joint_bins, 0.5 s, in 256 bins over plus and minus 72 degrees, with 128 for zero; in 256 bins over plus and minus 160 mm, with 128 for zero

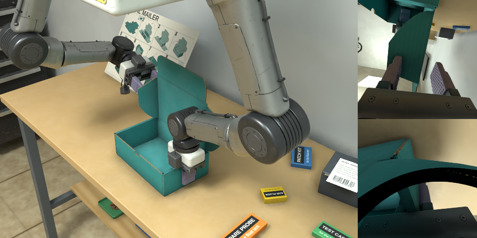R joints 8 27 -87 95 10 -70 85, 131 -85 27, 0 -1 -100, -2 -100 1, 9. L joints -28 10 6 103 81 -90 75, 199 166 181, -2 -94 -35, 100 -2 0, 57. Torso joints 692. Base. Camera -448 -766 773, 53 66 -53, 77 -63 0

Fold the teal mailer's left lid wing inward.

128 128 128 128 128 128 128 0 127 122 124 131 121 130 130 96 128 128 128 128
